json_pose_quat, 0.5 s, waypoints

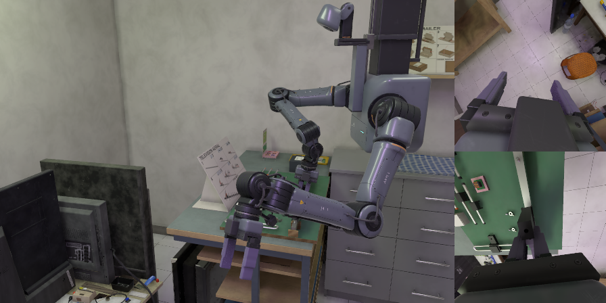R 276 -93 136, 16 1 -99, -96 24 -16, 18. L 524 622 243, 20 42 -88, 53 -81 -27, 94. Base. Camera 473 1399 769, 8 -96 -28, -100 -8 -2
{"right": {"position": [0.276, -0.093, 0.136], "rotation": [0.069, -0.614, 0.785, -0.046], "gripper": 0.018}, "left": {"position": [0.524, 0.622, 0.243], "rotation": [0.184, -0.937, -0.250, -0.158], "gripper": 0.094}, "base": [0.000, 0.000, 0.000]}

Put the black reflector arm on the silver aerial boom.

{"right": {"position": [0.276, -0.093, 0.133], "rotation": [0.068, -0.611, 0.787, -0.046], "gripper": 0.000}, "left": {"rotation": [0.184, -0.937, -0.250, -0.159]}}
